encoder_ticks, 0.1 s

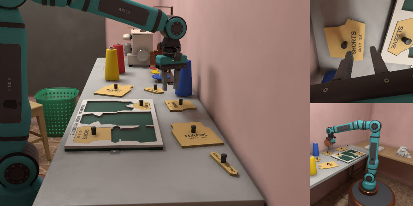R joints -17 -1 109 0 72 -97, 603 170 85, 0 0 -100, -91 -41 0, 36. Camera 515 -1068 430, 2 95 -32, 100 -2 2
1851,2032,3291,2050,2869,945,36

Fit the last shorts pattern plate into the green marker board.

1851,2080,3257,2048,2853,836,36
